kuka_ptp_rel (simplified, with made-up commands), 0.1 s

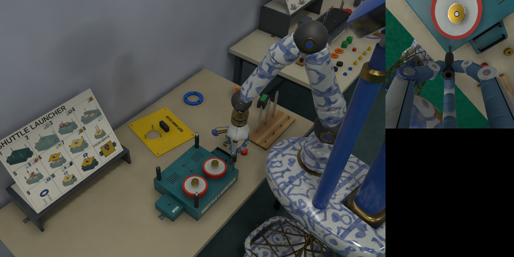R joints -24 18 10 136 -3 26 91, 318 177 931, -1 3 -100, 58 -82 -3, 12, tips 0 -15 146, 12 6 146, -12 6 145. Torso joints 586. Base. Camera -353 924 2022, 56 -44 -70, -62 -78 0

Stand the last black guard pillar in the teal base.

PTP_REL {A1 -0.73, A2 2.60, A3 -0.80, A4 0.15, A5 -0.70, A6 -2.75, A7 0.56}
GRIP(0.0)
